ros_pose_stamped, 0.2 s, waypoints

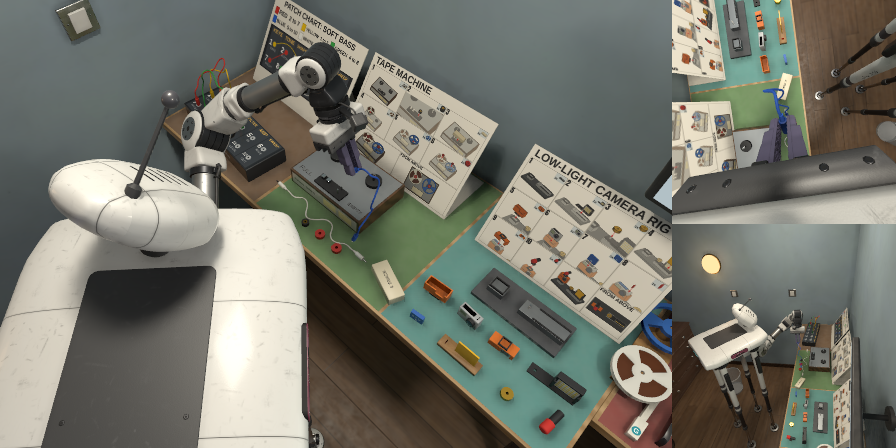R 433 -314 372, -25 -27 -93, -72 69 -1, 10. Base. Camera -247 -257 1129, 58 -2 -82, -5 -100 -1
pose: {position: {x: 0.4326, y: -0.3137, z: 0.3715}, orientation: {x: 0.386, y: -0.903, z: 0.077, w: 0.173}}
gripper: {position: 0.0101}
base: {forward: 0.0000, left: 0.0000, turn_left: 0.000}

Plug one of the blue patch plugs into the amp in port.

pose: {position: {x: 0.4724, y: -0.2546, z: 0.3675}, orientation: {x: 0.385, y: -0.904, z: 0.073, w: 0.171}}
gripper: {position: 0.0003}
base: {forward: 0.0001, left: 0.0001, turn_left: 0.000}
